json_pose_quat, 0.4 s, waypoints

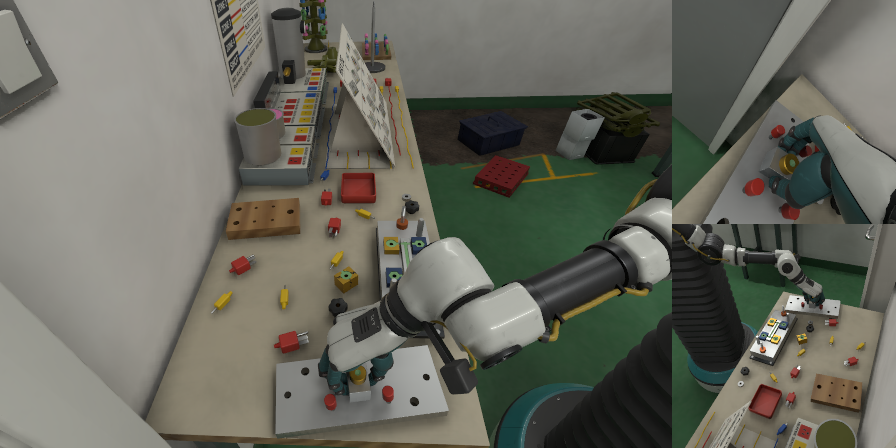R 615 -217 36, 0 0 -100, 98 -21 0, 24, tips 15 27 124, 24 66 125, 6 66 125, -10 41 58, -22 41 52. Base. Camera 701 2 550, -21 -71 -67, -95 32 -4
{"arm": {"position": [0.615, -0.217, 0.036], "rotation": [0.001, -0.778, -0.628, 0.002], "gripper": 0.024, "thumb": [0.015, 0.027, 0.124], "index": [0.024, 0.066, 0.125], "middle": [0.006, 0.066, 0.125], "ring": [-0.010, 0.041, 0.058], "little": [-0.022, 0.041, 0.052]}, "base": [0.000, 0.000, 0.000]}

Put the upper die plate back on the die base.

{"arm": {"position": [0.621, -0.228, 0.076], "rotation": [0.001, -0.745, -0.667, 0.002], "gripper": 0.009, "thumb": [0.020, 0.065, 0.107], "index": [0.021, 0.046, 0.118], "middle": [0.005, 0.047, 0.117], "ring": [-0.010, 0.041, 0.057], "little": [-0.022, 0.042, 0.050]}}
